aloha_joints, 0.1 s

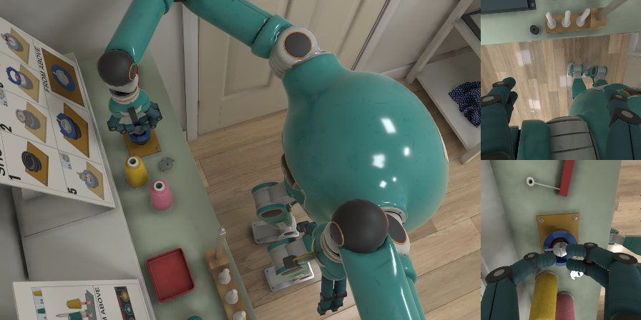R joints 116 76 -70 110 104 -95 -125, 483 -207 63, -6 0 -100, -99 -12 6, 12, tips 0 -15 129, 12 14 131, -12 14 131. L joints 151 102 -56 141 -29 108 -5, 220 247 233, 0 0 -100, 0 -100 0, 126, tips 0 75 145, 12 -74 147, -12 -74 147. Torso joints 321. Base. Camera 462 362 989, -20 -41 -89, -96 26 9
[2.634, 1.784, -0.971, 2.455, -0.502, 1.882, -0.085, 1.00, 0.000, 0.075, 0.145, 0.012, -0.074, 0.147, -0.012, -0.074, 0.147, 2.024, 1.318, -1.220, 1.916, 1.810, -1.657, -2.177, 0.10, 0.000, -0.015, 0.129, 0.012, 0.014, 0.131, -0.012, 0.014, 0.131, 0.321, 0.000, 0.000, 0.000]

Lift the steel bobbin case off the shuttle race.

[2.634, 1.784, -0.971, 2.455, -0.502, 1.882, -0.085, 1.00, 0.000, 0.075, 0.145, 0.012, -0.074, 0.147, -0.012, -0.074, 0.147, 2.003, 1.321, -1.224, 1.927, 1.792, -1.639, -2.177, 0.10, 0.000, -0.016, 0.130, 0.012, 0.014, 0.130, -0.012, 0.014, 0.130, 0.321, 0.000, 0.000, 0.000]
